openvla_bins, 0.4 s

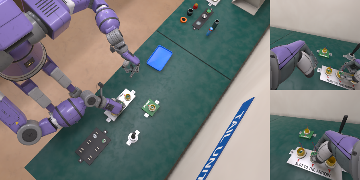R -77 74 1129, 29 -8 95, 79 59 -19, 8, tips 15 30 124, 15 60 126, 7 45 64, -10 43 56. L -23 -80 1101, -12 85 51, -99 -14 -1, 0, tips 21 -44 81, 18 -48 125, 6 -43 75, -10 -40 66. Base. Camera 1128, 5 -37 -93

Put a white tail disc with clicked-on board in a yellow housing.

127 130 129 153 149 118 0 128 128 128 128 128 128 128 128 128 128 128 128 128 128 128 128 128 128 0 128 128 128 128 128 128 128 128 128 128 128 128 128 128 128
